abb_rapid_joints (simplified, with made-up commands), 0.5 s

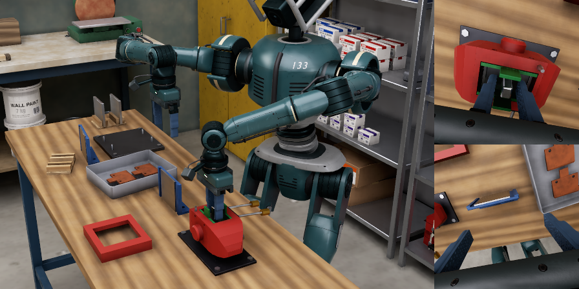R joints 106 66 -90 126 -76 97 -88, 351 -252 238, 0 1 -100, -52 -86 -1, 110. L joints 101 7 -116 72 -70 71 -152, 518 15 113, 0 0 -100, -51 -86 0, 31. Torso joints 437. Base. Camera 1665 719 865, -79 -48 -39, -52 86 0
T_ROB_R: MoveAbsJ [105.8,65.8,-90.2,125.7,-76.0,97.3,-88.1], v10, fine, tool0;
T_ROB_R: g_MoveTo 109.9;
T_ROB_L: MoveAbsJ [101.5,7.1,-116.4,72.1,-70.3,70.8,-151.8], v10, fine, tool0;
T_ROB_L: g_MoveTo 30.7;
Set_torso [436.5];
Set_base [0.0,0.0,0.0];

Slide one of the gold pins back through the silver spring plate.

T_ROB_R: MoveAbsJ [105.8,65.9,-90.2,125.7,-76.0,97.2,-88.0], v10, fine, tool0;
T_ROB_L: MoveAbsJ [104.2,8.4,-115.9,74.9,-69.4,71.5,-150.7], v30, fine, tool0;
T_ROB_L: g_MoveTo 31.9;
Set_base [-0.1,0.0,0.0];
